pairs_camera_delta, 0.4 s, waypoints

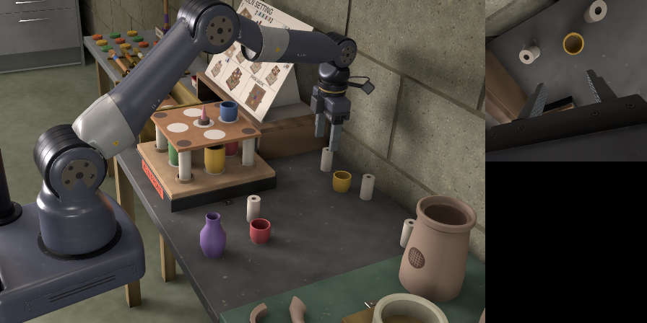R 203 -55 1392, -3 87 49, 31 47 -82, 68. Base. Camera 760, 3 -87 -49

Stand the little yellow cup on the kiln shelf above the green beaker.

position x=+46 y=+67 z=+21 rotation rx=-0.2 ry=+4.5 rz=+2.3 | base forward=+0 left=+0 turn_left=+0.0
